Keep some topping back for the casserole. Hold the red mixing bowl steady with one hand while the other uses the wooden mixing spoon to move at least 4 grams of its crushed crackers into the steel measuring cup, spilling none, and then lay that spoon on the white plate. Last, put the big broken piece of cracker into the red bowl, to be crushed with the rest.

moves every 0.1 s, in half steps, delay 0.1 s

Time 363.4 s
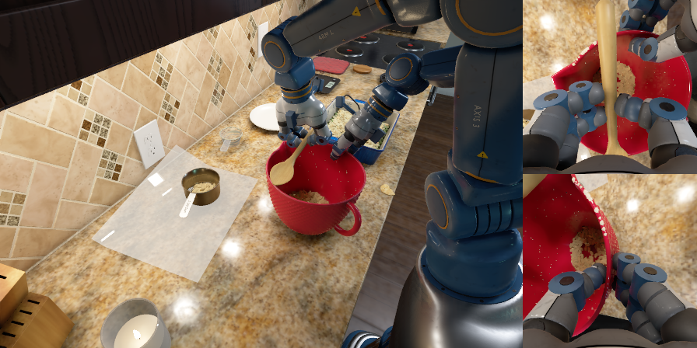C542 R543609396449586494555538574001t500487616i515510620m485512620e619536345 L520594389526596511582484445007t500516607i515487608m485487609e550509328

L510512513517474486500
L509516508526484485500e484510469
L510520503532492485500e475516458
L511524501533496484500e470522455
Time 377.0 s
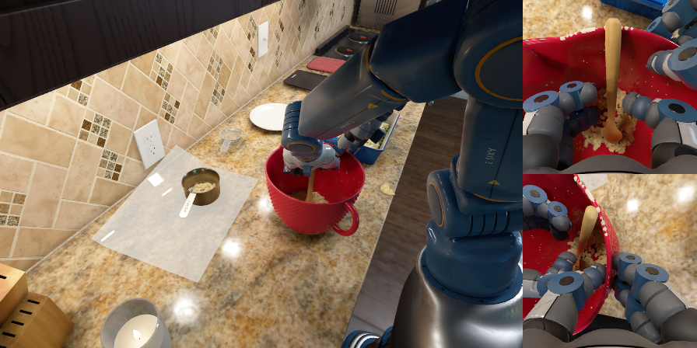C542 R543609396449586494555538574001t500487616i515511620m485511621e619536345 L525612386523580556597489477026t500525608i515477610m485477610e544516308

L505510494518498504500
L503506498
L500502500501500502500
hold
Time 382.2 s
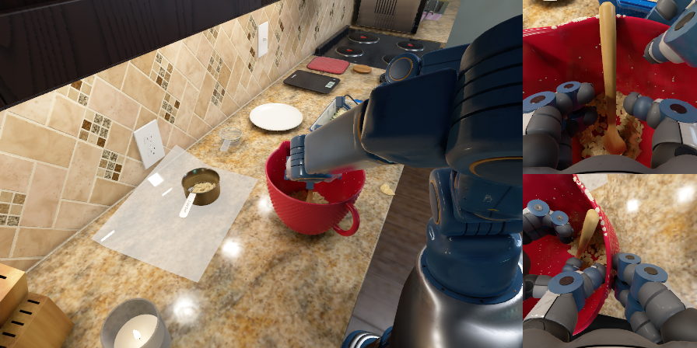C542 R543609396449586494555538574001t500487616i515511620m485511621e619536345 L526615384519571567597495477028t500526608i515475609m485475609e540524296

hold
hold
hold
hold
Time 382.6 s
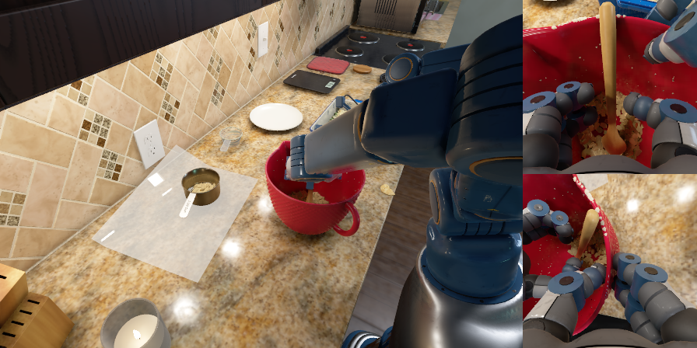C542 R543609396449586494555538574001t500487616i515511620m485511621e619536345 L526615384519571567597495477028t500526608i515475609m485475609e540524296

hold
hold
Rm499495497
hold
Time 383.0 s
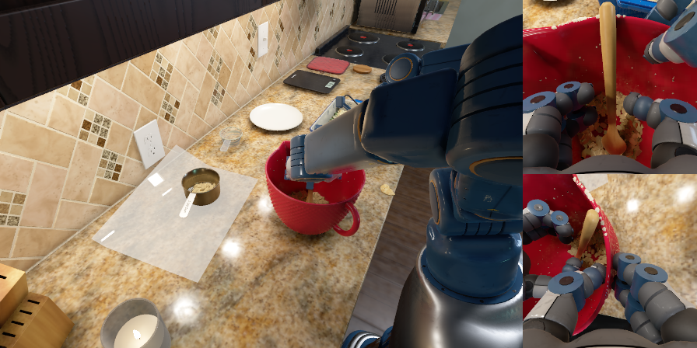C542 R543609396449586494555538574001t500487616i515511620m485511621e619536345 L526615384519571567597495477028t500526608i515475609m485475609e540524296

hold
hold
hold
hold
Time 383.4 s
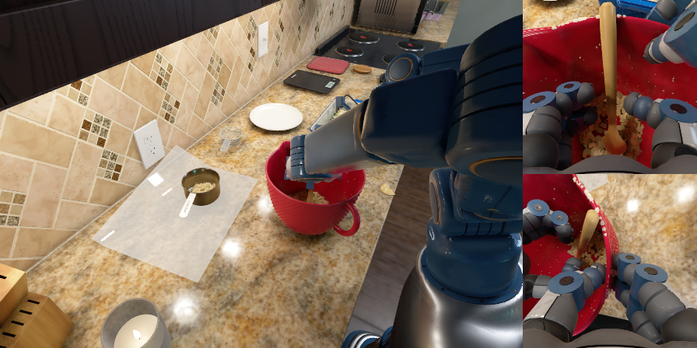C542 R543609396449586494555538574001t500487616i515511620m484511620e619536345 L526615384519571567597495477028t500526608i515475609m485475609e540524296

L500506500496504498500t500499500
L500510497491510495500t500497498i500502499m500502499
L500514497487514493500t500497500i500502500m500502500
L500518497487514493500t500498499
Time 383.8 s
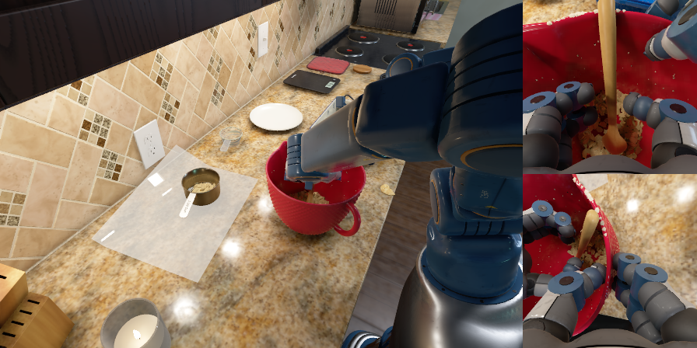C542 R543609396449586494555538574001t500487616i515511620m484512620e619536345 L526616384523573564596492474027t500525608i515476609m485475609e539524299

L502520503489510496500t500496498i500503499m500503499
L505518506493506498500t500499500i500501500m500501500
L504510505t500498499i500502499m500502499
L501502502t500501501i500501500m500501500
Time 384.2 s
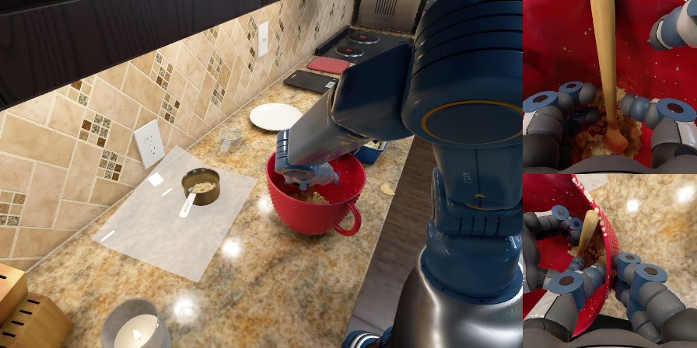C542 R543609396449586494555538574001t500487616i515511620m484512620e619536345 L526620385531577556594486467022t500522607i515478609m485478609e535522306

hold
Li500500501m500500501
hold
hold
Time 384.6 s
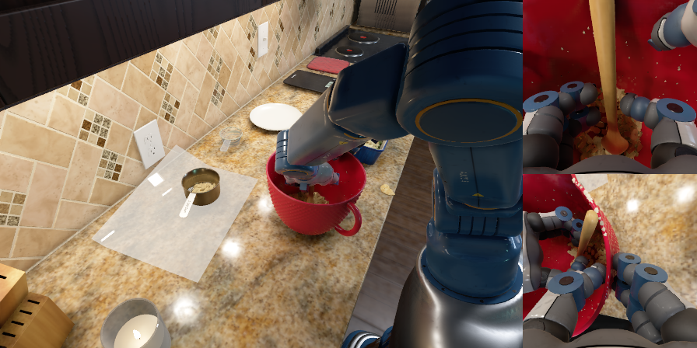C542 R543609396449586494555538574001t500487616i515511620m484512620e619536345 L527620385531577556593486467021t500522607i515479609m485478609e534523307

hold
hold
Rm501495498
hold
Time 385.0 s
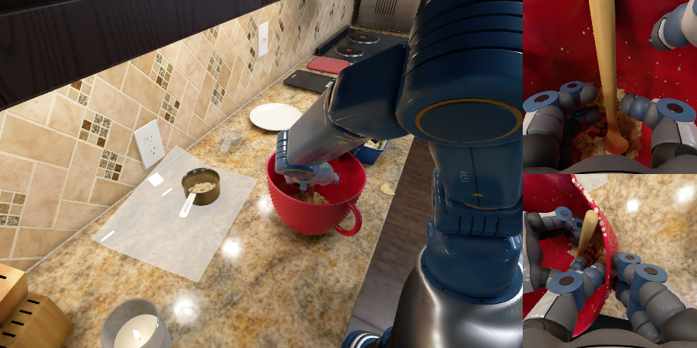C542 R543609396449586494555538574001t500487616i515511620m484512620e619536345 L527620385531577556593486467022t500523607i515478610m485478610e534523307

hold
hold
hold
hold
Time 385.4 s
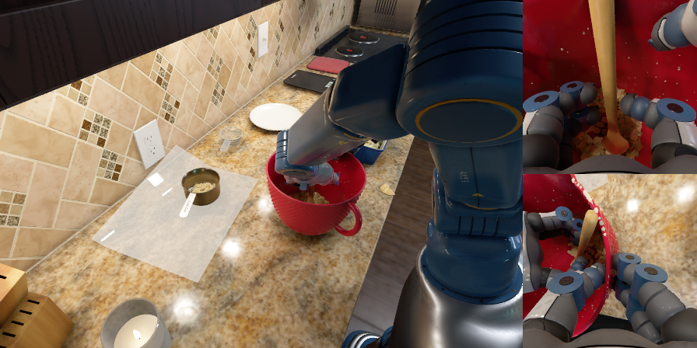C542 R543609396449586494555538574001t500487616i515511620m485512620e619536345 L527620385531577556593486467022t500523607i515478610m485478610e534523307

hold
hold
hold
hold
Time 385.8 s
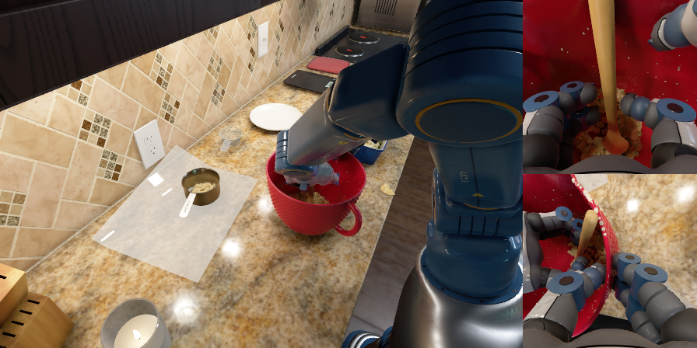C542 R543609396449586494555538574001t500487616i515511620m485512620e619536345 L527620385531577556593486467022t500523607i515478610m485478610e534523307

hold
hold
hold
hold
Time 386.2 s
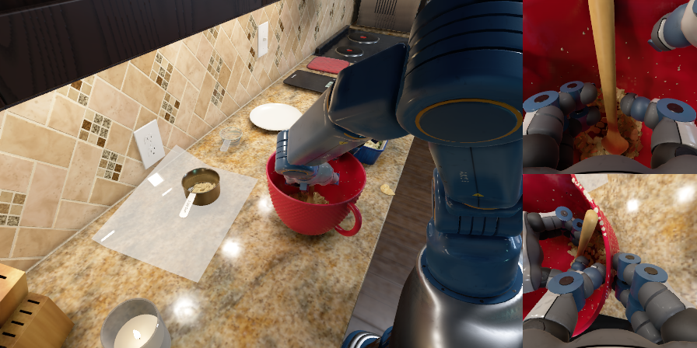C542 R543609396449586494555538574001t500487616i515511620m485511620e619536345 L527620385531577556593486467022t500523607i515478610m485478610e534523307

hold
hold
hold
hold
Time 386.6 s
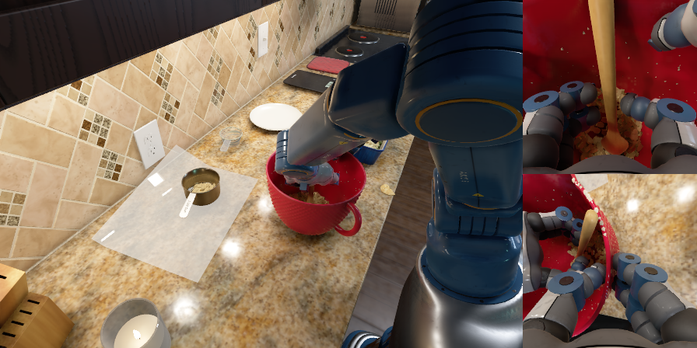C542 R543609396449586494555538574001t500487616i515511620m485511620e619536345 L527620385531577556593486467022t500523607i515478610m485478610e534523307

hold
hold
hold
hold
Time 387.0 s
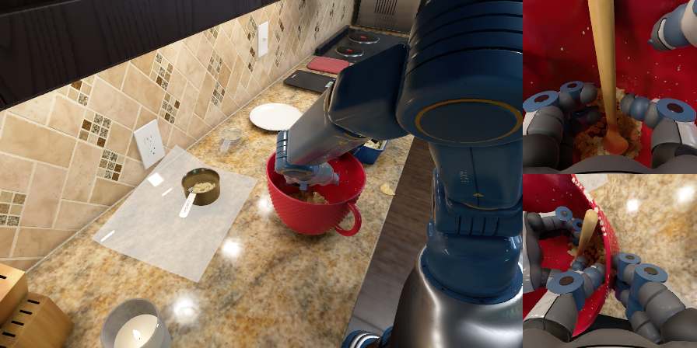C542 R543609396449586494555538574001t500487616i515511620m485511620e619536345 L527620385531577556593486467022t500523607i515478610m485478610e534523307

hold
hold
Lt500496501i500505500m500505500
L503500500
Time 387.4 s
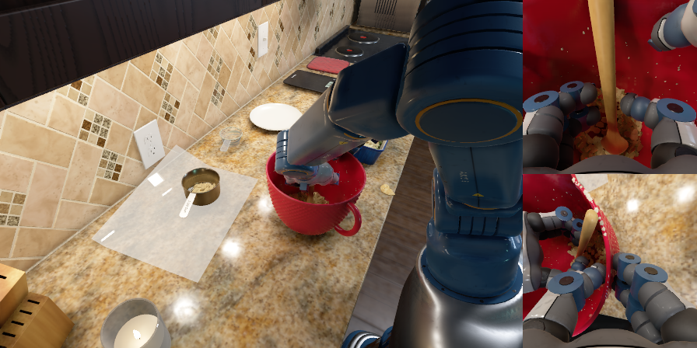C542 R543609396449586494555538574001t500487616i515511620m485511620e619536345 L527620385531577556593486467022t500523607i515478610m485478610e534523307

Lt500495500i500505500m500506500
Lt500499499i500501499m500502499
Lt500496497i500504498m500504498
Lt500499499i500501499m500501499
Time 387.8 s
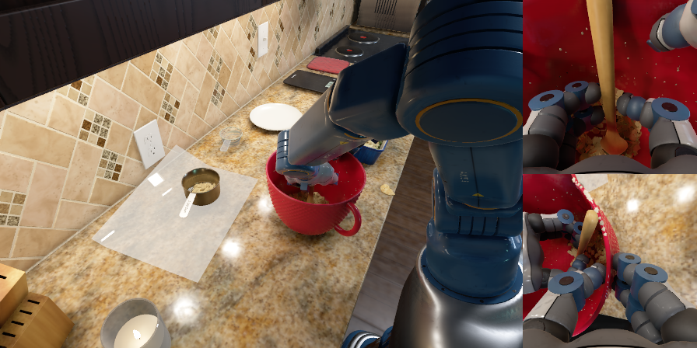C542 R543609396449586494555538574001t500487616i515511620m485511620e619536345 L527620385531577556593486467013t500518608i515483610m485483610e534523307

Lt500497499i500503499m500503499
Lt500495498i500504498m500504498
Lt500494496i500505497m500505497
Lt500495497i500504498
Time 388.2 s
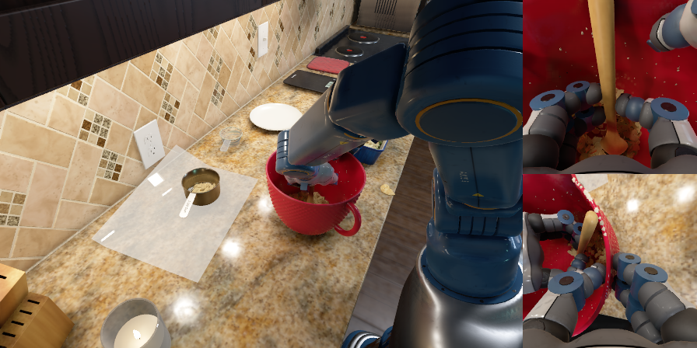C542 R543609396449586494555538574001t500487616i515511620m485511620e619536345 L527621385531577556593486467010t500517607i515484609m485485609e534523307

Lt500496498m500504498
Lt500497498
Lm500503498
Lt500497498i500503498
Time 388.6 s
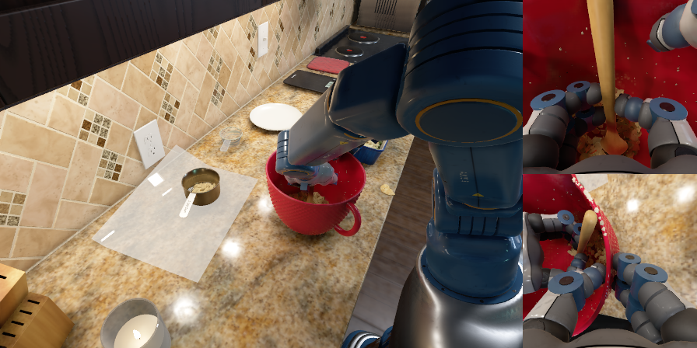C542 R543609396449586494555538574001t500487616i515511620m485511620e619536345 L527621385531577556593486467009t500516607i515485609m485485609e534523307

Lt500498499m500503499
Li500503499
hold
Li500502499
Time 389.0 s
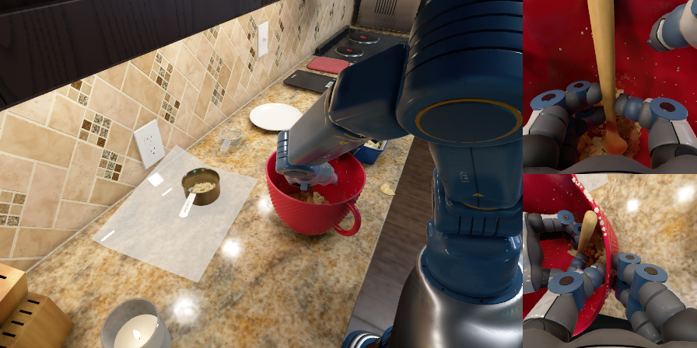C542 R543609396449586494555538574001t500487616i515511620m485511620e619536345 L527621385531577556593486467009t500516607i515485609m485485609e534523307

hold
Lt500498499m500502498
hold
hold
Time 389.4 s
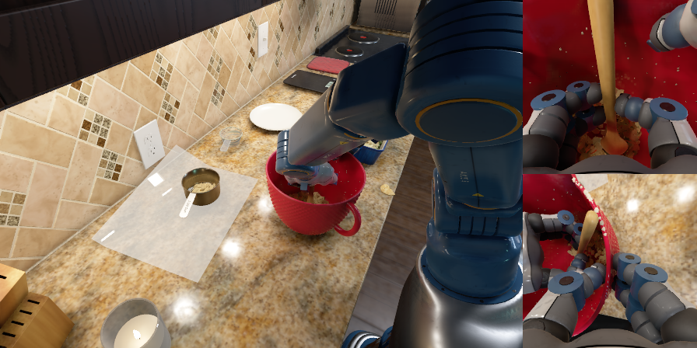C542 R543609396449586494555538574001t500487616i515511620m485511620e619536345 L527621385531577556593486467009t500516607i515484609m485485609e534523307

Lm500502499
hold
hold
hold
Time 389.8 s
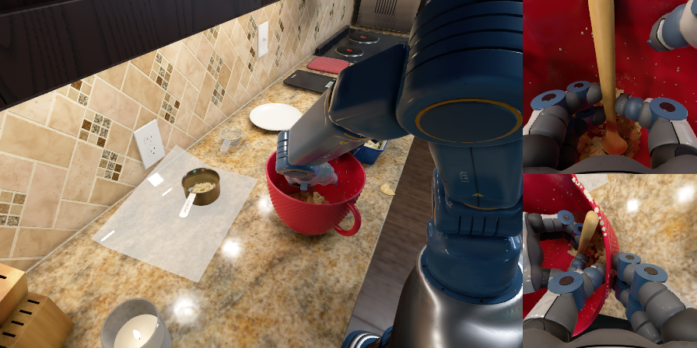C542 R543609396449586494555538574001t500487616i515511620m485511620e619536345 L527621385531577556593486467009t500516607i515484609m485485609e534523307

hold
hold
hold
hold
